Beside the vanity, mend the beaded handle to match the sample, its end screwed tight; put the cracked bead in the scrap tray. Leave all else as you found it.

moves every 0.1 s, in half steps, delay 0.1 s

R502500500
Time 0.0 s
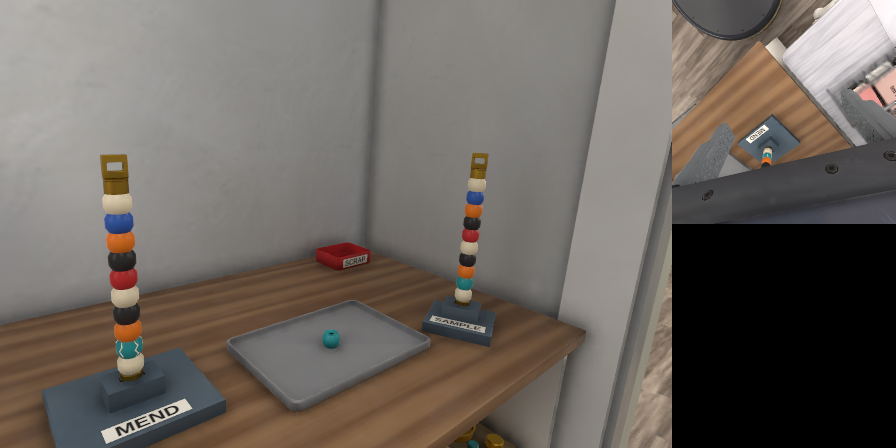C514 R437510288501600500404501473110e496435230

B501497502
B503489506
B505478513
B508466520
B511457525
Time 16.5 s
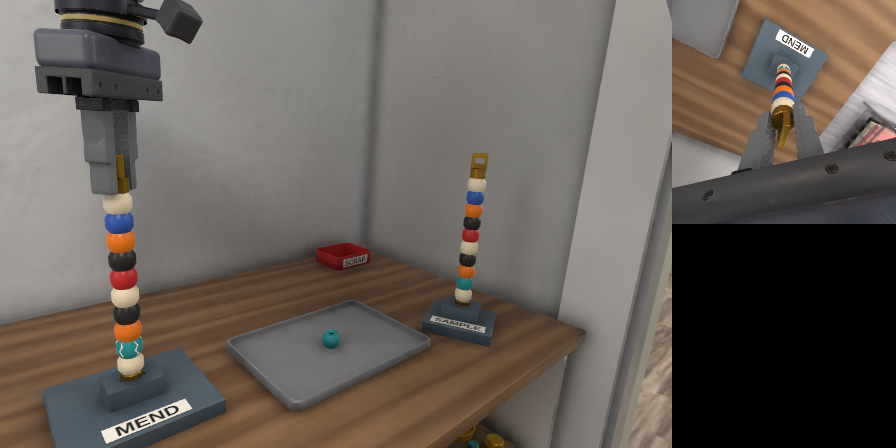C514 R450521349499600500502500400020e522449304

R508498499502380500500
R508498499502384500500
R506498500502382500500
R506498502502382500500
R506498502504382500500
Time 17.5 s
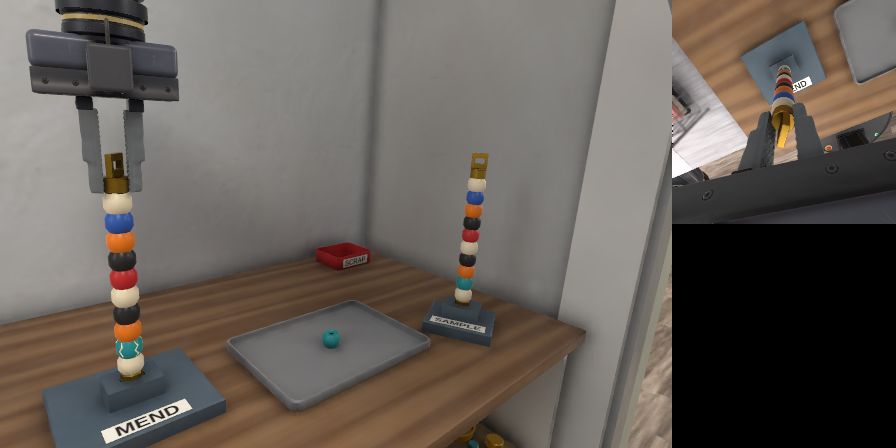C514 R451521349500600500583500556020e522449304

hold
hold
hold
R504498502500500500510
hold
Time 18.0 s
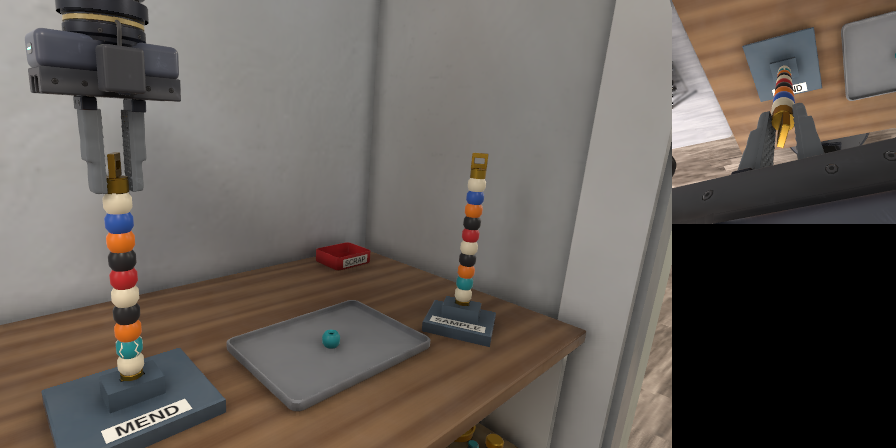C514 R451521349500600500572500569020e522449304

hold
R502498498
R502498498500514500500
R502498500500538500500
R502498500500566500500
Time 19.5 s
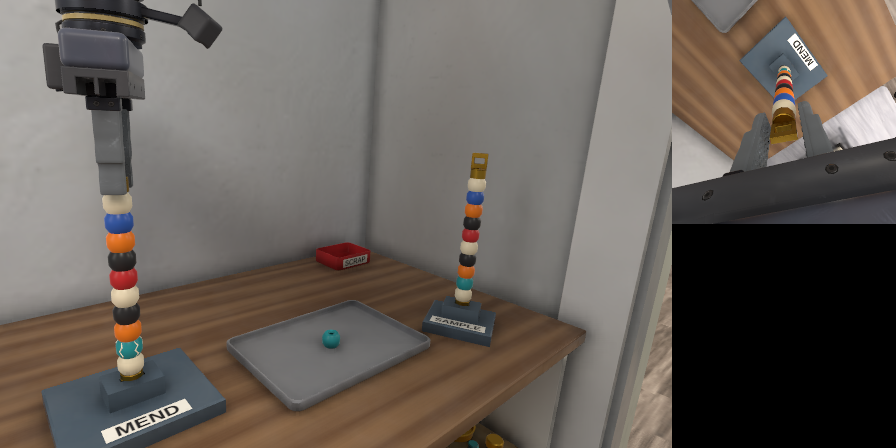C514 R451521349500600500521500402030e522449304

R502498500498620502500
R504498502500618500500
R504500500500620500500
R502500498498618500500
R502498500498618502500
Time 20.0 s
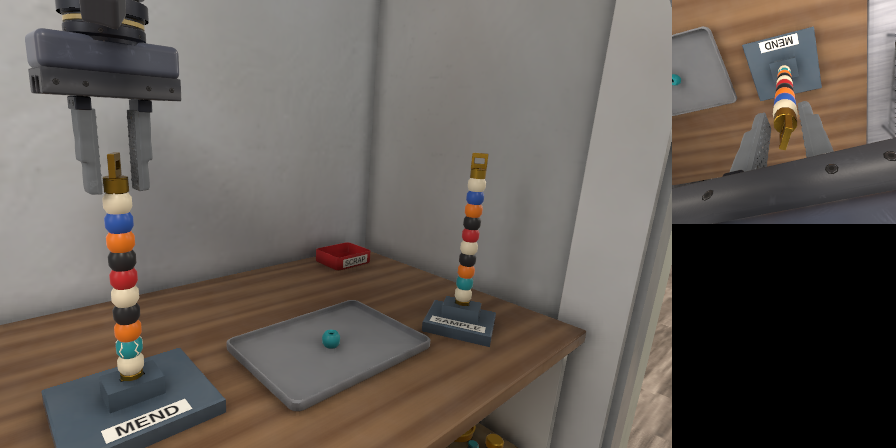C514 R451521349500600500421500439030e522449304

R502498502500618500500
R504498500500618500500
R502498498498618502500
R502498500498618502500
R502498500498618500500
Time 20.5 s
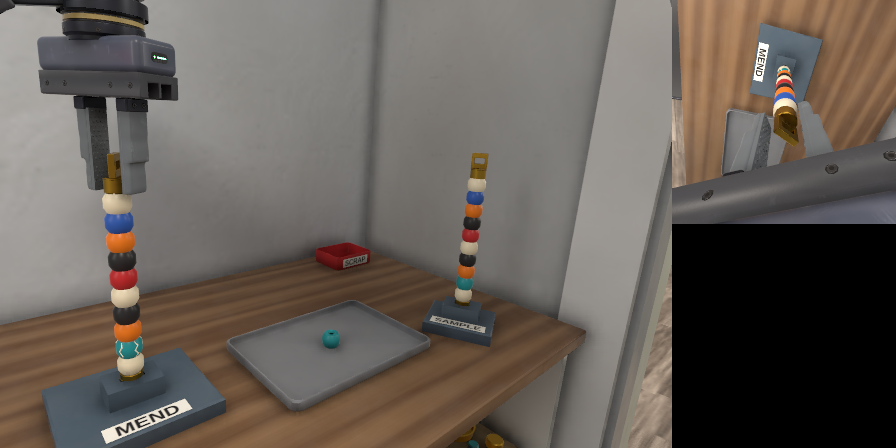C514 R451521349500600500410500543030e522449304

R502498500500618500500
R504498500500618500500
R504498500500620500500
R502500500498606502500
R502500500500582502500
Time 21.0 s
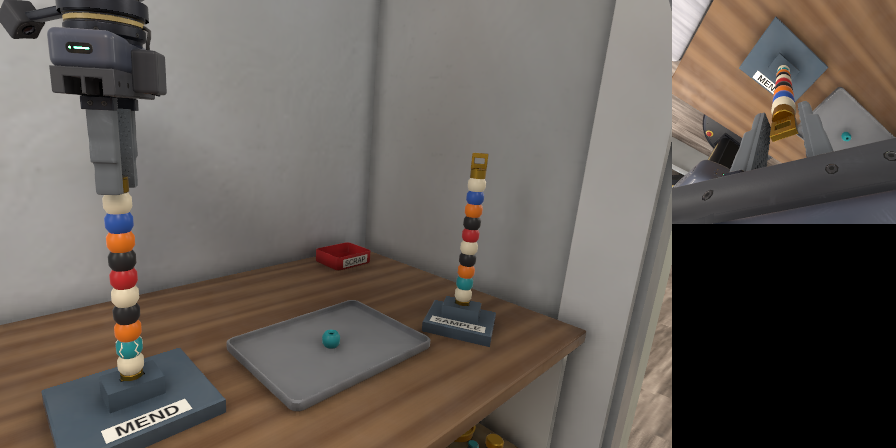C514 R451521349500600500496500600030e522449304

R502498500500554500469
hold
R502498500500506500500
hold
R504498500500486500500
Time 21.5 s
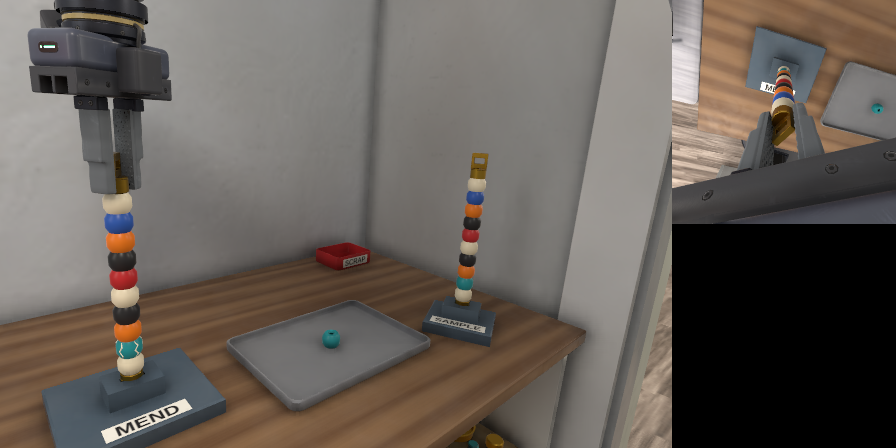C514 R451521349500600500529500596021e522449304

R504498500500462500500
R504498500500434500500
R502498500500404500500
R502498498502388500500
R504498498502384500500
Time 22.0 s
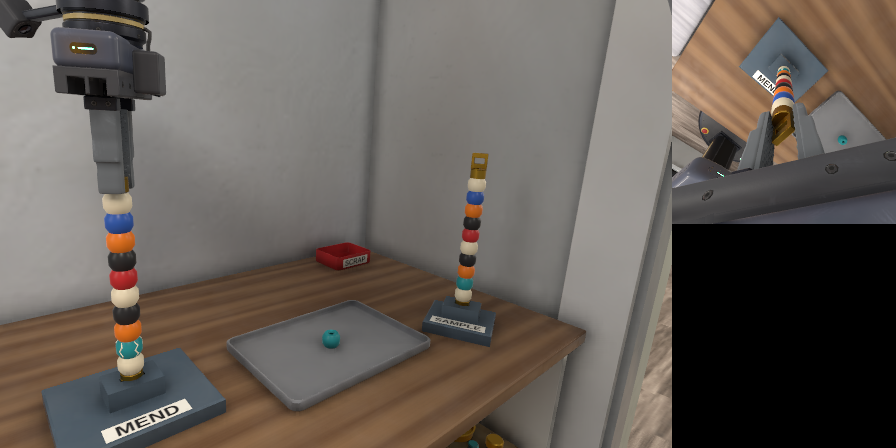C514 R451521349500600500472500596021e522449304

R504498498502380500500
R504498498502380500500
R504498498502382500500
R504498498502382500500
R504498498502382500500
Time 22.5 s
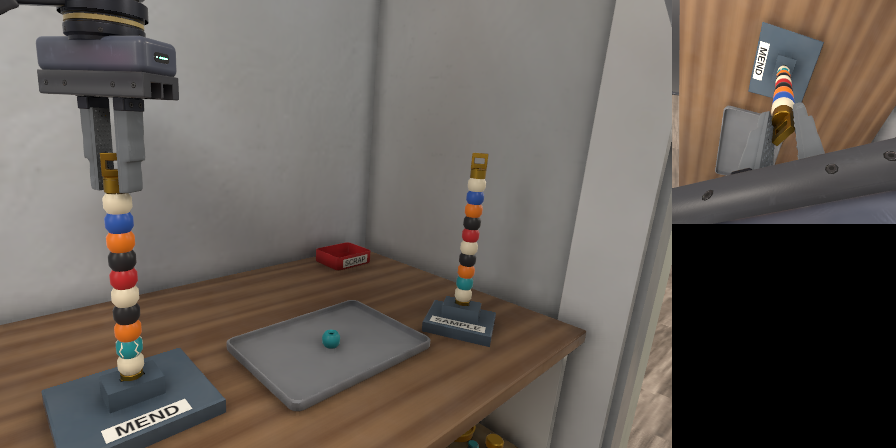C514 R450521349500600499402500517021e522449304

R504498498502382500500
R506498498502380502500
R506498498502380502500
R506498498502382500500
R506498498502382500500
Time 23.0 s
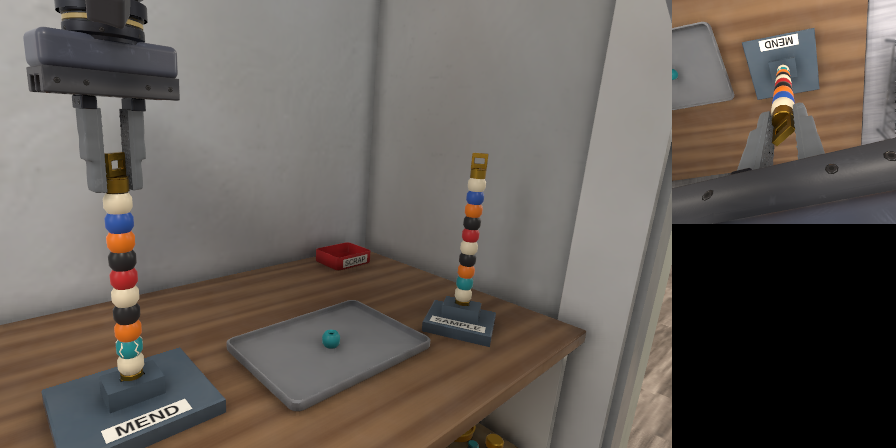C514 R450521349500600500432500427021e522449304

R506498498502380500500
R506498498502380500500
R506498500502382500500
R506498500502382500500
R506498500502380500500
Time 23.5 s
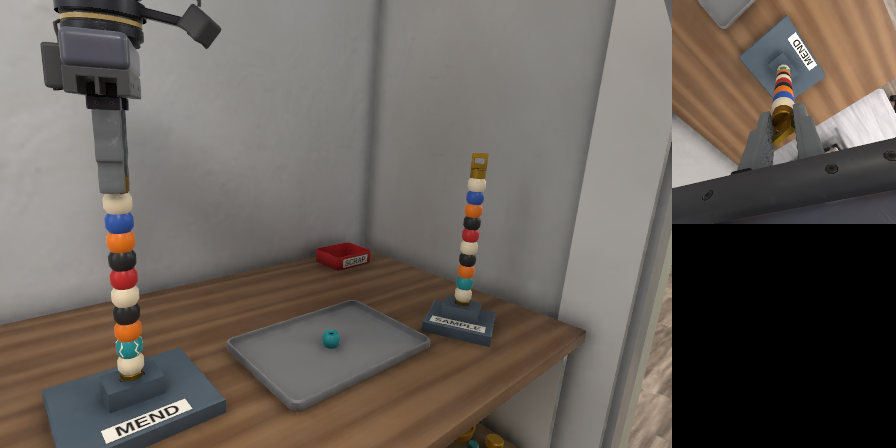C514 R450521349500600499534499406021e521449304

R506498500502380502500
R506498500502380502500
R506498500502380502500
R506498502502382502500
R504498502502380502500
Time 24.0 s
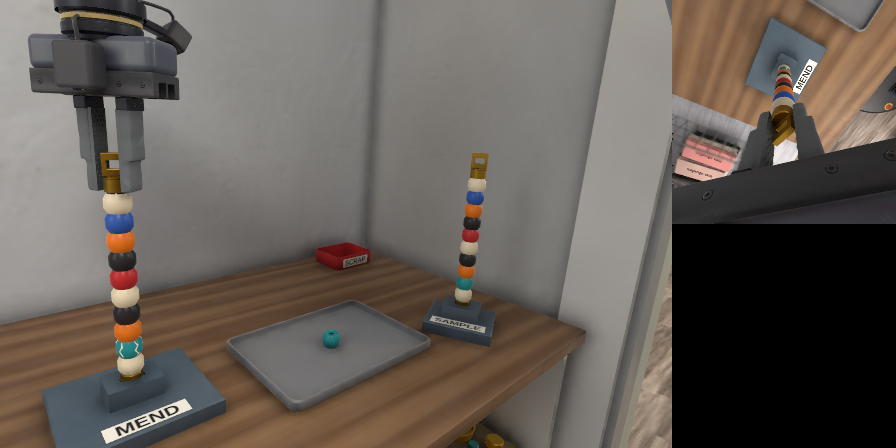C514 R450521349500600499599500489021e522449304

R504498502502392502500
R504498500502420502500
R504498500502448502500
R504498500502476502500
hold
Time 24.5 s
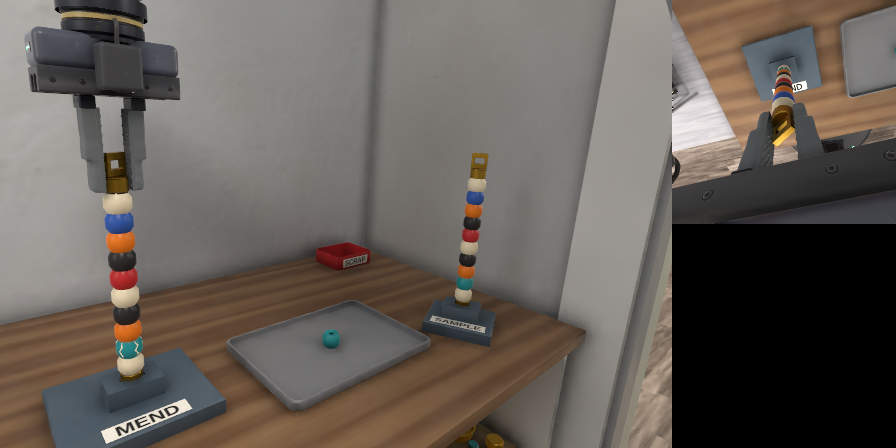C514 R451521349500600500574500567021e522449304

hold
R504498500500502502510
hold
hold
hold
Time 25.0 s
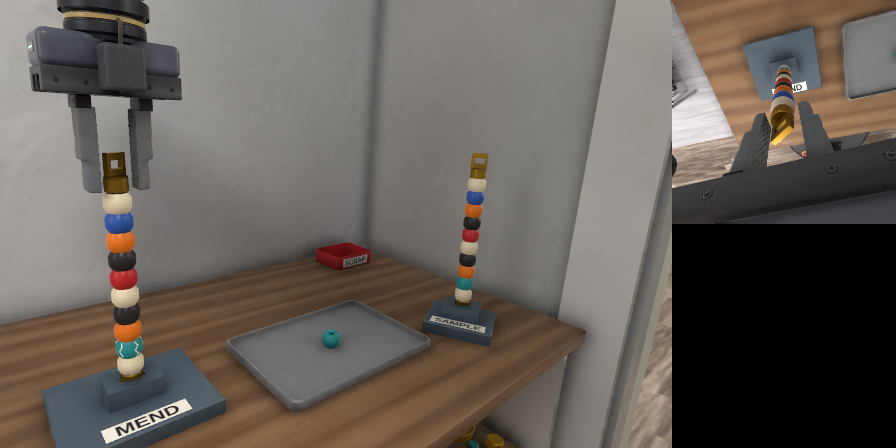C514 R451521349500600500572501569031e522449304

R502500500500504500500
R502500500500524500500
R502498500500550500500
R502498500500582500500
R502498500500606500500
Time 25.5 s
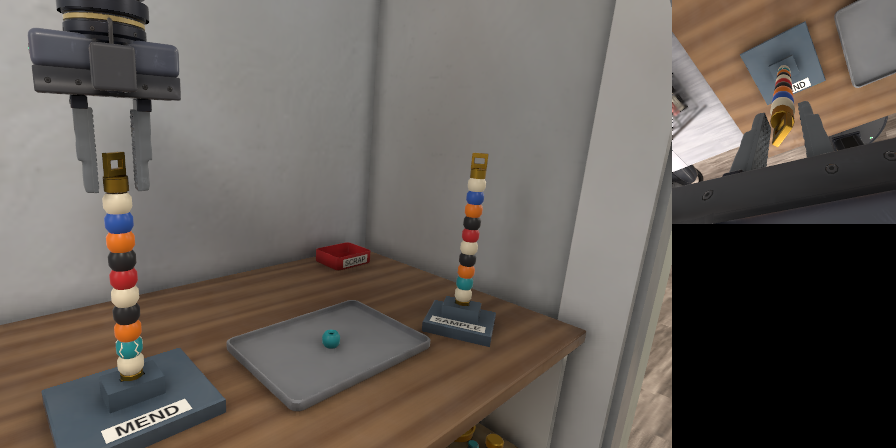C514 R451521349500600500584500554031e522449304

R502498500500616500500
R502498500498620500500
R502498500498620502500
R504498500500620500500
R504498500500620500500
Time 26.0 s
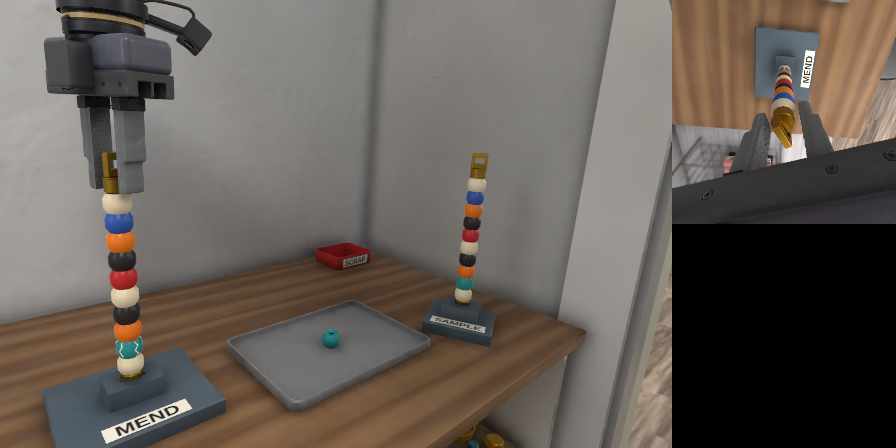C514 R451521349500600500583500444031e522449304

R502500500498618500500
R502500500498618502500
R502498500500620500500
R502498500500620500500
R502498500498618500500
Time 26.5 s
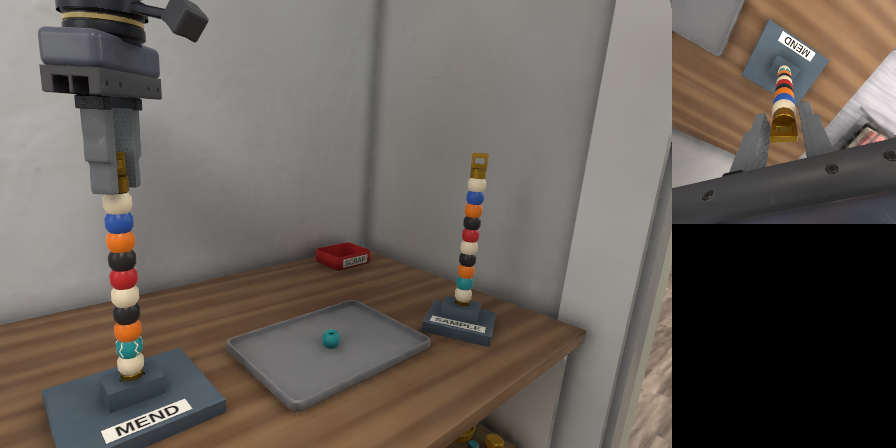C514 R451521349500600500497500400031e522449304

R504498500498618502500
R504498500500618502500
R502498500500616500500
R502498500498620500500
R502500500498618502500
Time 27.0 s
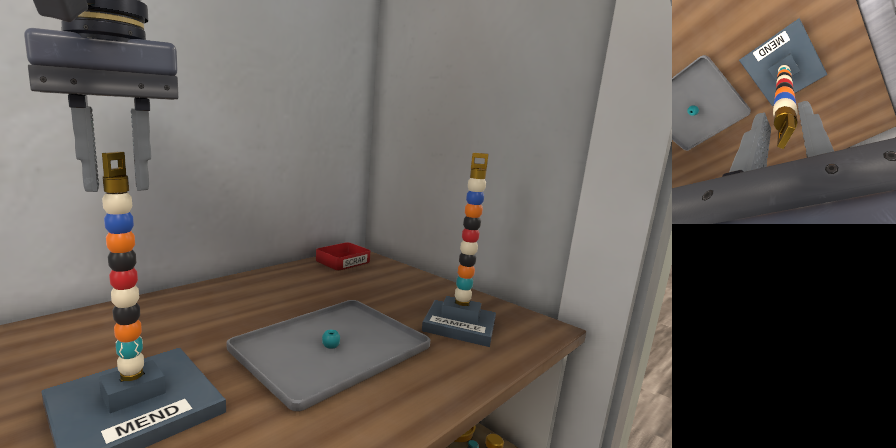C514 R451521349500600500410500457031e522449304

R504498500498616502500
R502498498498618500500
R502498500500618500500
R502500500500618500500
R504498500500618500500
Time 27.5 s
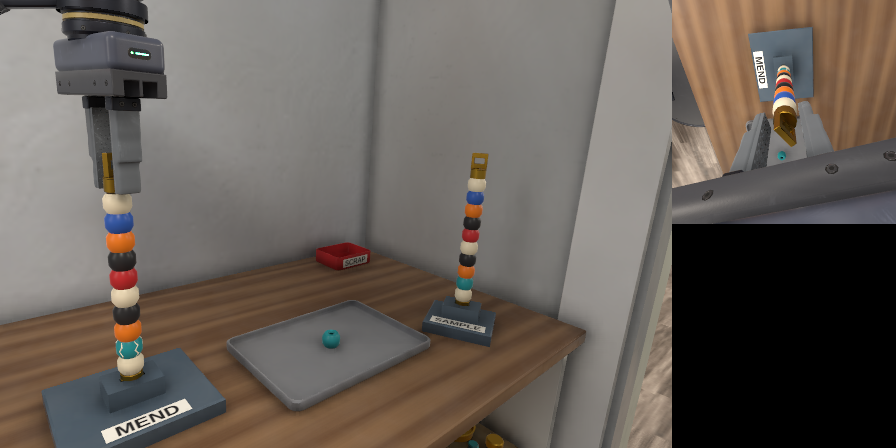C514 R451521349500600500429500570031e522449304

R502498500498618500500
R502498500498614502500
R502498500500592502500
R504498500500568500469
R502500498500536500500
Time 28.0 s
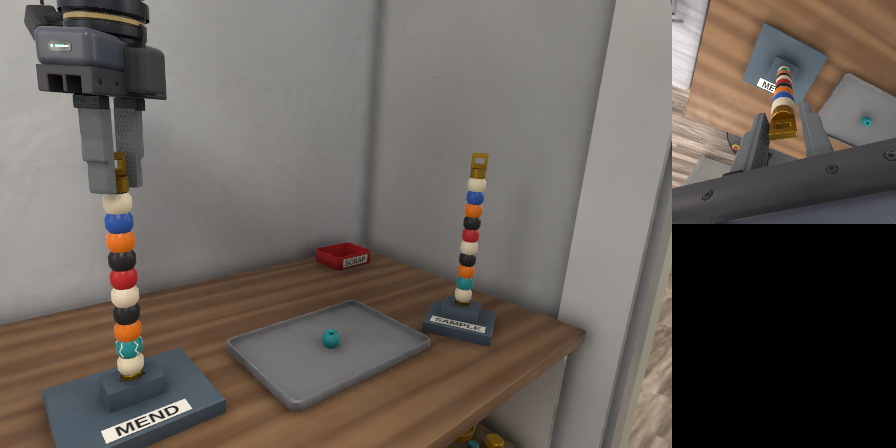C514 R451521349500600500519500598029e522449304

R502498500500512500500
R502498500
R502498500500496500500
R502498500500474500500
R502498500500448500500
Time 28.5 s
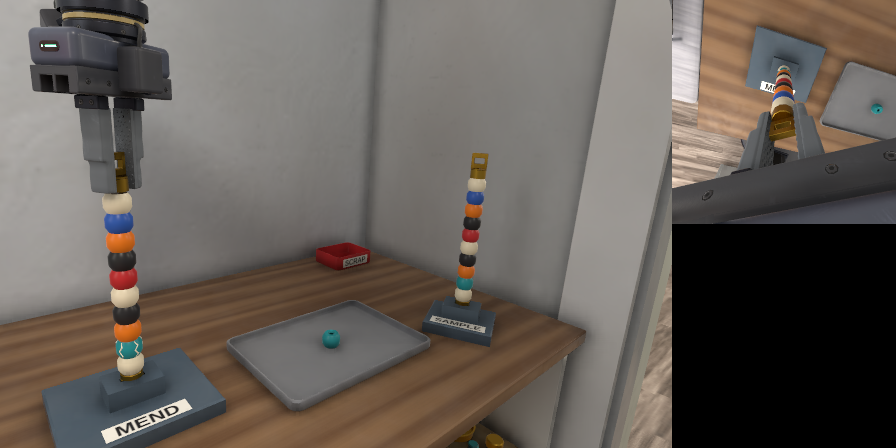C514 R451521349500600500526500597021e522449304

R502498500500418500500
R502498500502396500500
R502498498502384500500
R502498498502380500500
R502498498502382500500
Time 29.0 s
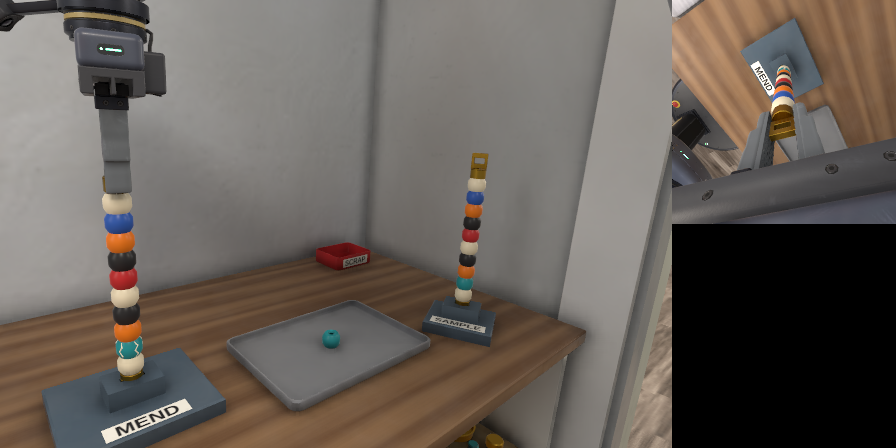C514 R451521349500600500442500582021e522449304

R502498498502380500500
R504498498502382502500
R504498496502380502500
R504498496502380502500
R504498498502382502500
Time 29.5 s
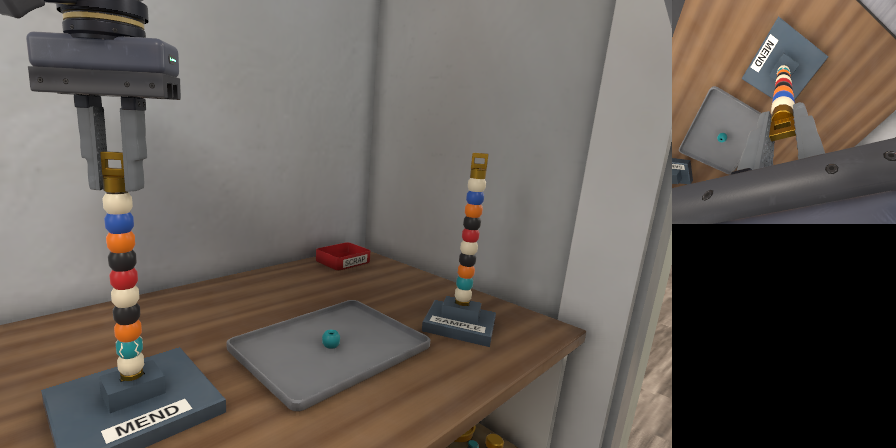C514 R451521349500600499400500496021e522449304

R504498498502382502500
R504498498502380502500
R506498498502380502500
R506498498502380500500
R506498500502382500500
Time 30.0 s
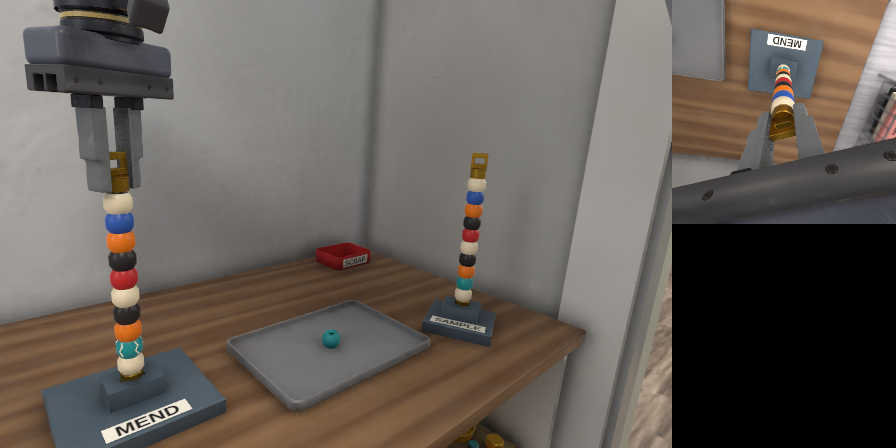C514 R450521349500600500469500405021e522449304

R506498500502382500500
R508498499502382500500
R508498499502380500500
R508498499502382500500
R508498501502384502500
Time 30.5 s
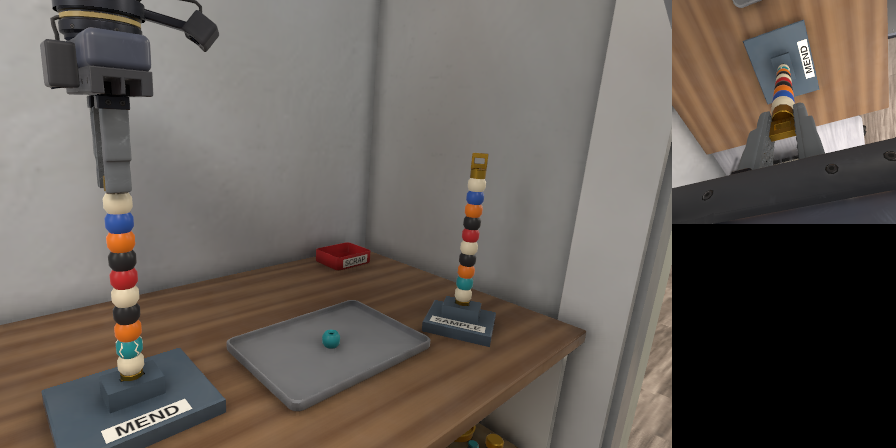C514 R450521349500600499572499431021e521449304

R506498502502384502500
R506498502502380502500
R506498502502382502500
R504498502502386502500
R504498502502404502500
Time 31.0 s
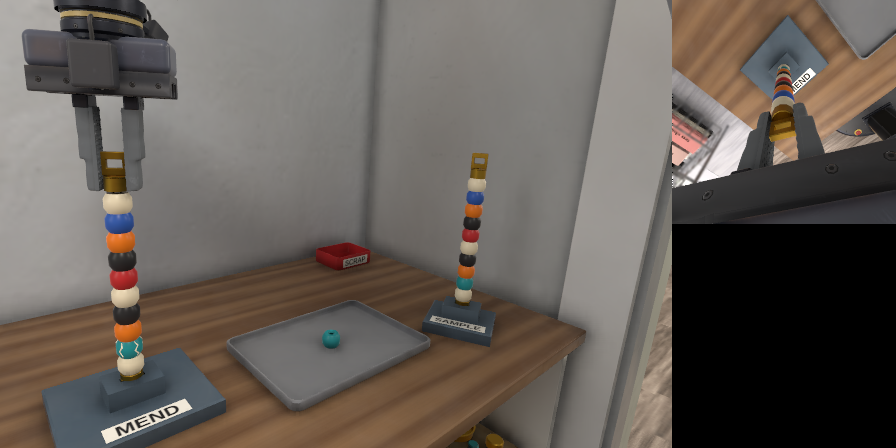C514 R451521349500600499598500522021e522449304

R504498502502432502500
R502498502502464502500
hold
hold
hold
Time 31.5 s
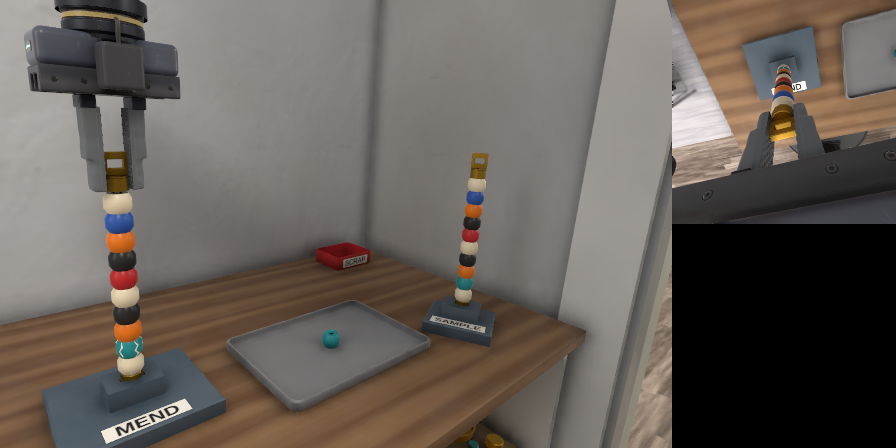C514 R451521349501600499573500569021e522449304

R502498502502500502510
hold
hold
hold
R502500498500514500500
R504500498498538500500
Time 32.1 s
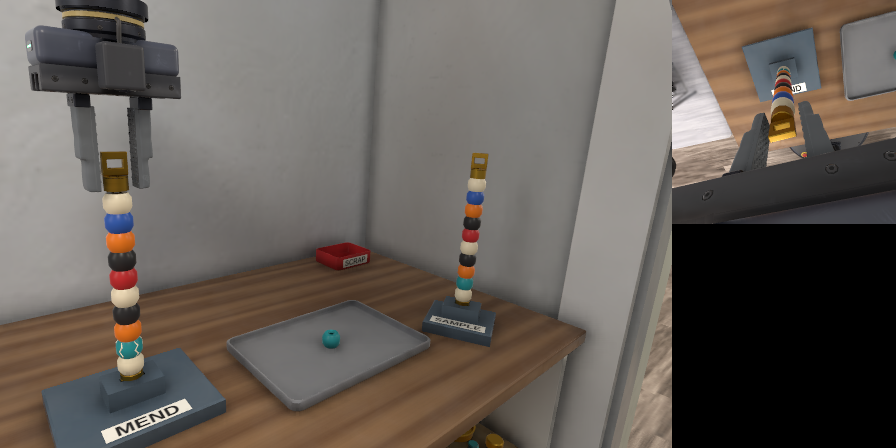C514 R451521349500600500573500569031e522449304

R504498500498566502500
R502498500500594502500
R502498500500614500500
R502498500498616500500
R502498500498620500500
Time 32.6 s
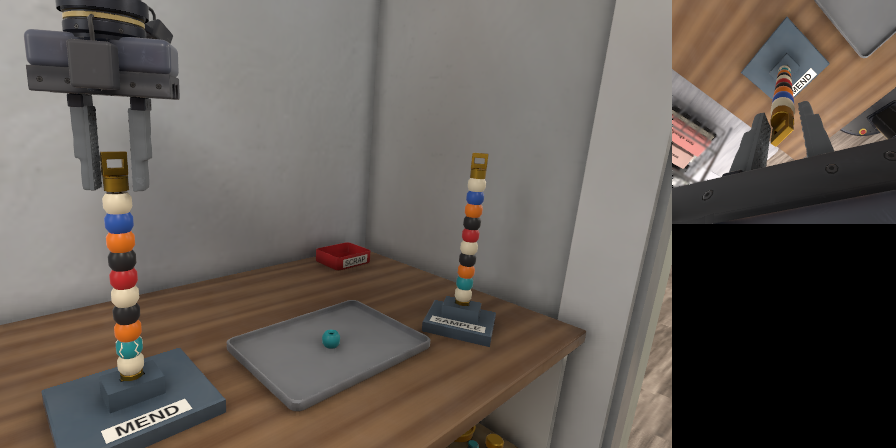C514 R451521349499600500598500518031e522449304

R504500500498618500500
R502500500500618500500
R502498500500620500500
R502498498498620500500
R504498500498620500500
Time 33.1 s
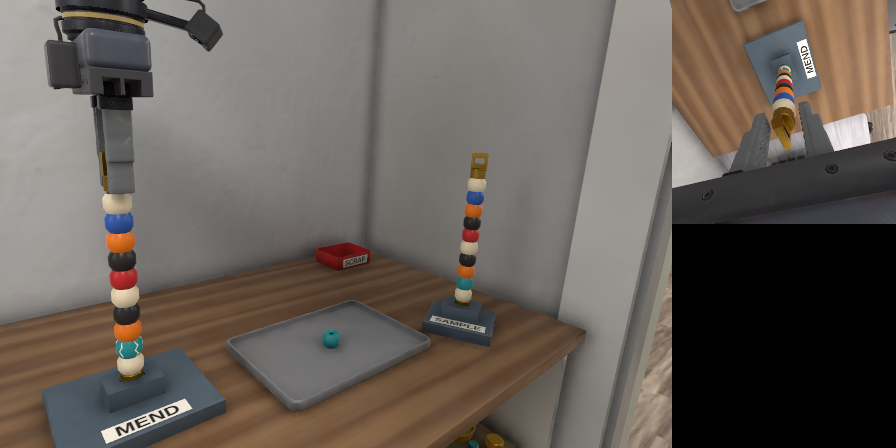C514 R451521349500600500551500414031e522449304

R504498500500618500500
R502498500500618500500
R502498500498618502500
R502500500498618502500
R502498500500620500500
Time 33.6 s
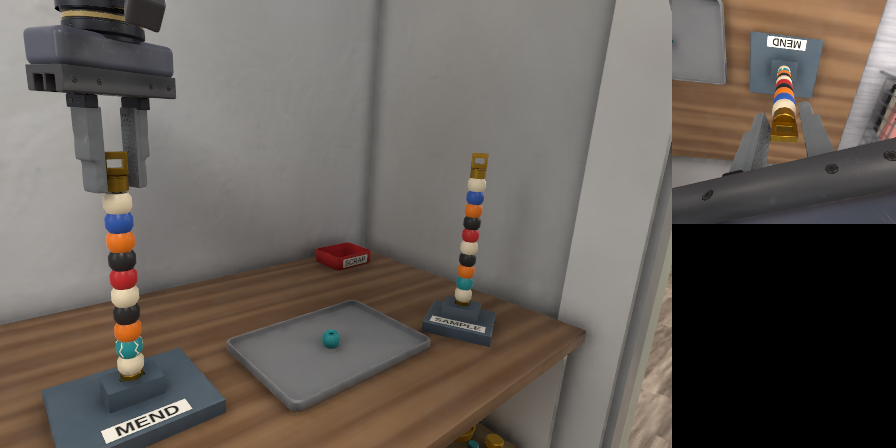C514 R451521349500600500455500410031e522449304

R502498500500618500500
R502498500498616502500
R504498500498618502500
R504498500498618500500
R502498500500616500500
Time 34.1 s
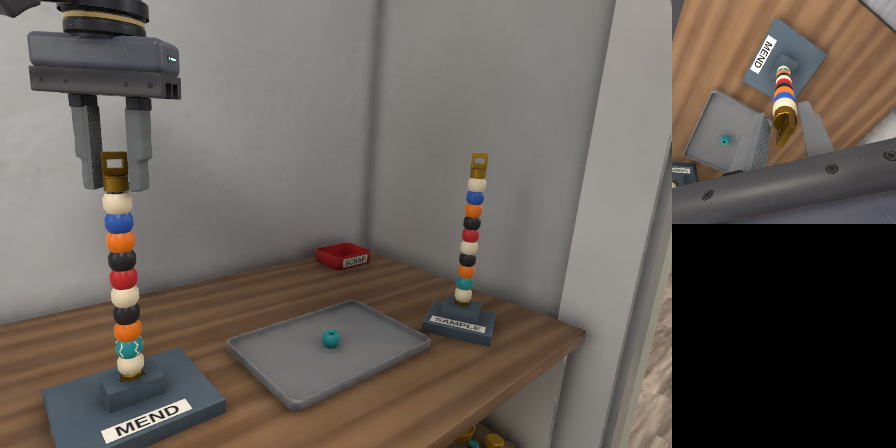C514 R451521349500600500400500501031e522449304

R502500500500618500500
R502500498498618500500
R502498500498618502500
R502498500500620502500
R504498500500604500500
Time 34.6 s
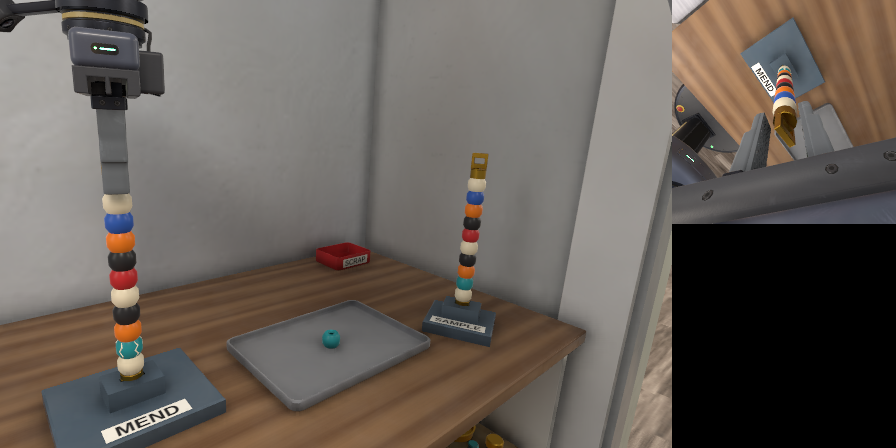C514 R451521349500600500456500590031e522449304

R504498500500582500500
R502498500500552500469
R502498500500522500500
hold
hold
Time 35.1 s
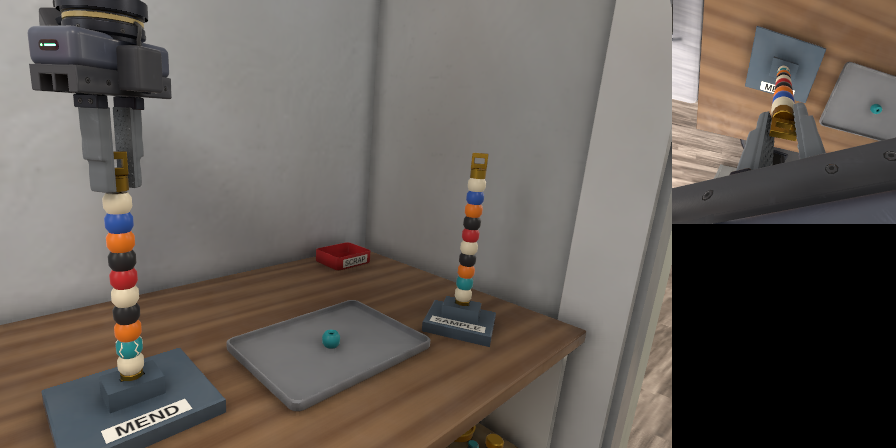C514 R451521349500600500528500596022e522449304

R502498500500488500500
R502498500500464500500
R502498500500436500500
R504498500500408500500
R504498498500392500500
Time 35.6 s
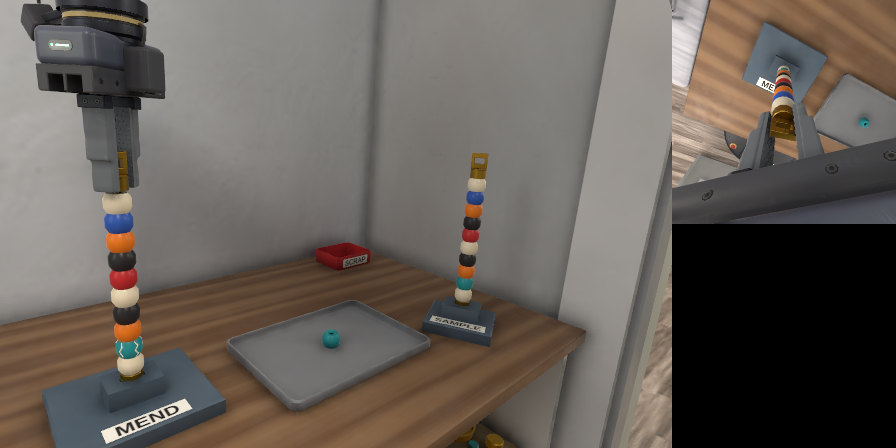C514 R451521349500600500503500600021e522449304

R502498498502384500500
R502496498502384500500
R504496498502384500500
R504496498502384500500
R504496498502386500500
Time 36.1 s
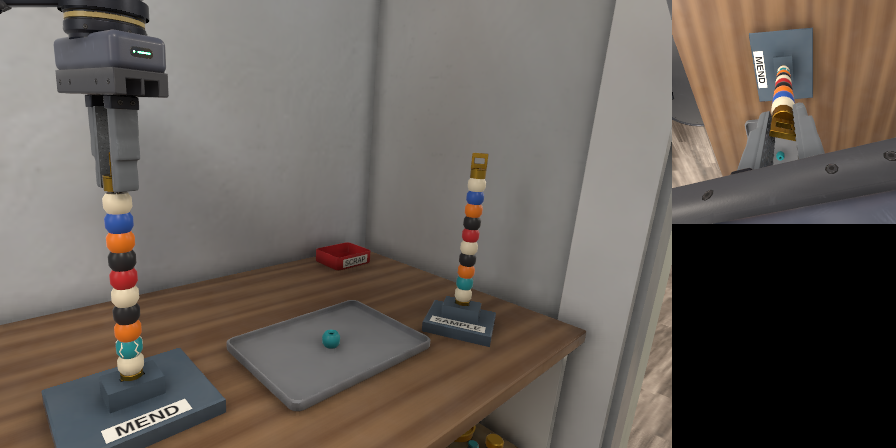C514 R451521349500600499414500552021e522449304

R504496498502384500500
R504496498502384500500
R504496498502384502500
R504496498502386502500
R504496498502382502500
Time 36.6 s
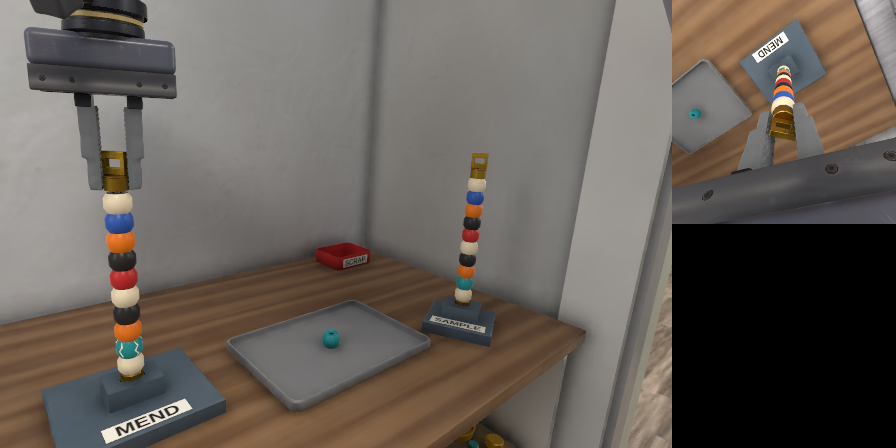C514 R450520349500600499413500451021e521449304

R506496498502384502500
R506496498502396502500
R506496500502420502500
R506496500500450500500
R506496498500480498500
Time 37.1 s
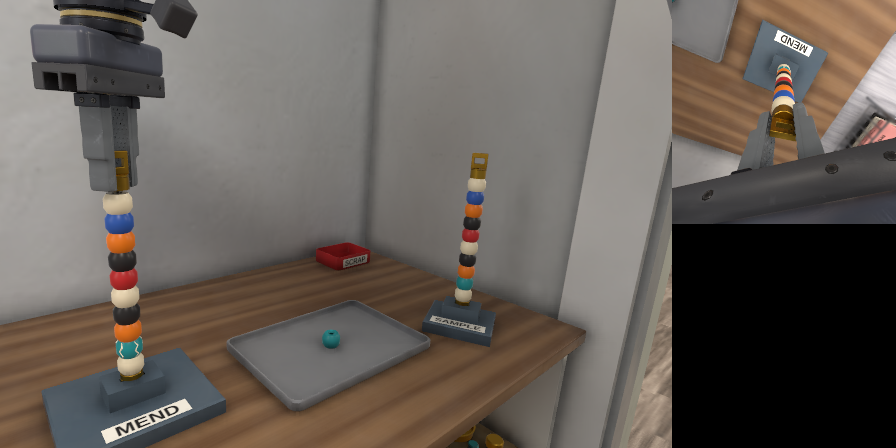C514 R450520349499600500492500400021e522449304

R506498500500494498500
hold
hold
R508484499
R510468501500504500500
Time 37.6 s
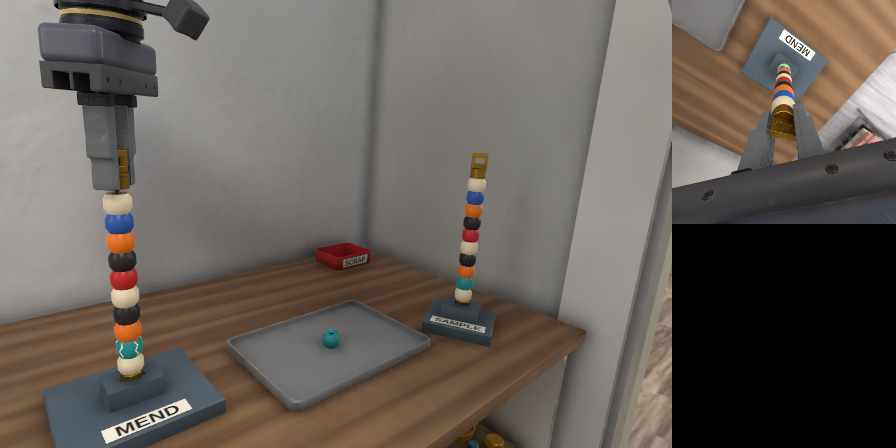C514 R450520349499600500502500400021e522449304

R519460511500512500500
R528468522500524500500
R549486545500542500500
R568502564500558500500
R577516571498562500500
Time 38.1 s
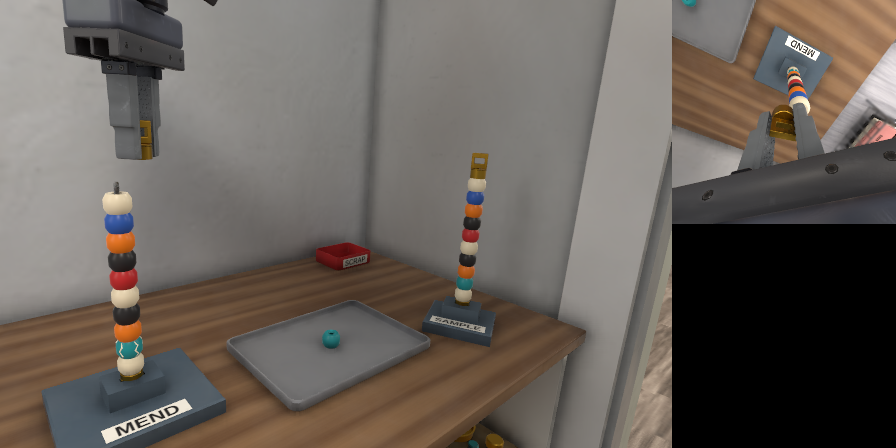C514 R456513354500600500484500401021e526447305

R575524567500558500500
R568530564500562500500
R564536558500568500500
R562546556500574500500
R562552556500576500500
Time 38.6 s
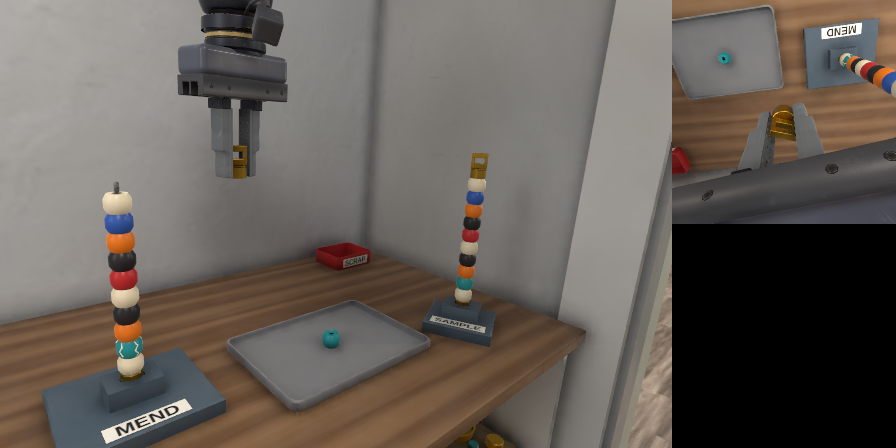C514 R475521372500600499431499428021e532447311

R562556558500578500500
R564560558500576500500
R564562558500574500500
R562562558500574500500
R562560556502572500500
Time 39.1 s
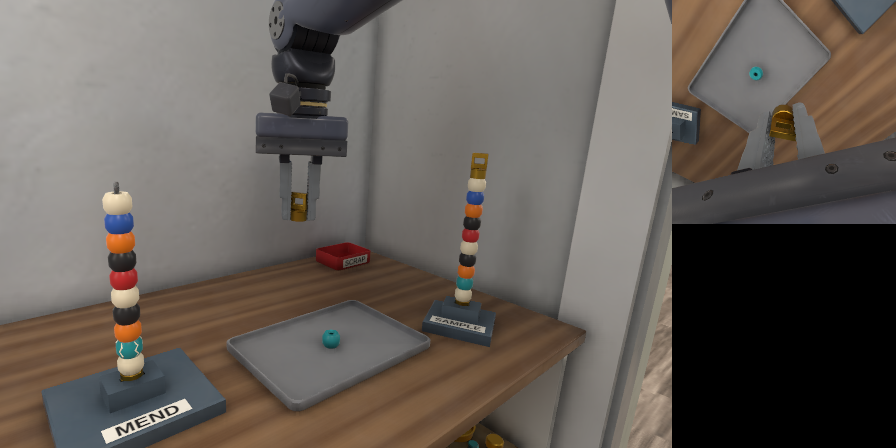C514 R492537387499600499400499491021e536450320

R560560556502574500500
R553556551500578500500
R549556545500578500500
R540564535500558500500
R532574528500536500500
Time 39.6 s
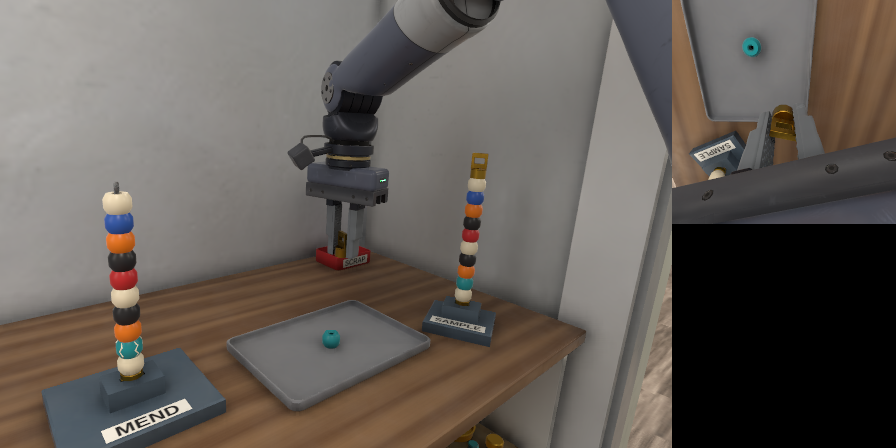C514 R507553402500600500419500559021e539457332

R521582519500524500500
R513582511502516500500
R506566504502508500500
R502552500
R500536498
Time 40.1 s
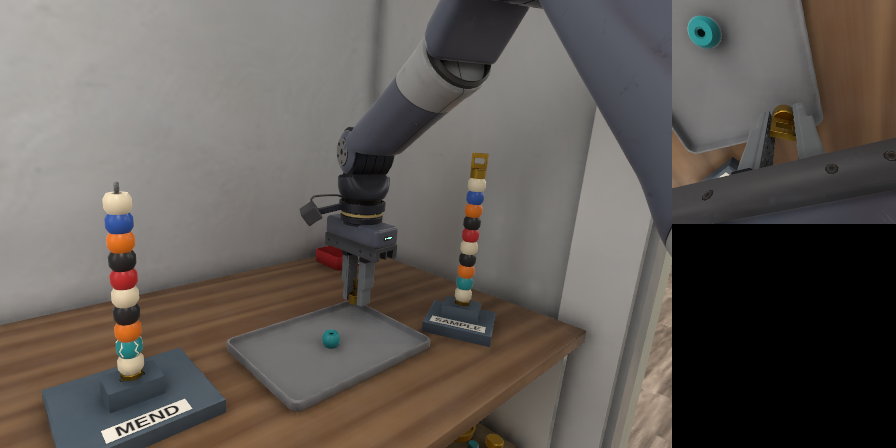C514 R512574406500600500434500575021e538466342

R500522498
hold
hold
R502502498
R502500498500500500511
hold
